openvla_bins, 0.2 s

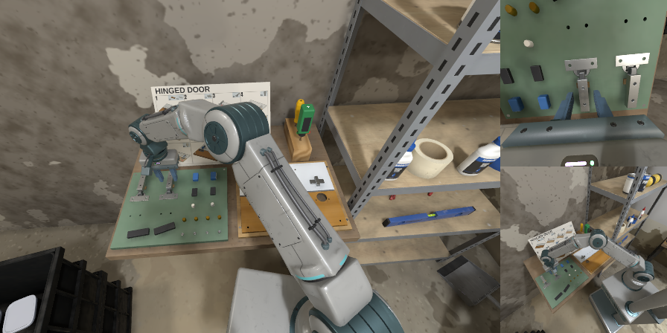R -291 39 810, 0 64 77, -100 6 -5, 38. Base. Camera 687, 0 -64 -77

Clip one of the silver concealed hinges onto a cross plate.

128 132 134 128 128 128 88 128 128 128
